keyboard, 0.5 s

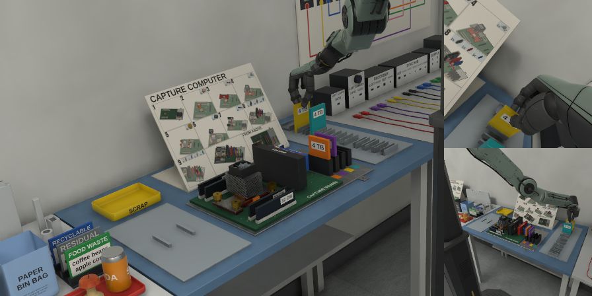R 205 583 1880, -11 99 13, -63 -17 76, 5, tips 20 45 148, 30 69 149, 8 68 150, -13 48 74. Base. Camera 1493, -4 36 93, 99 11 0

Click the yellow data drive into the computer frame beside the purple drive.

> r15 k1 l1 x5 ring 0 1 -5
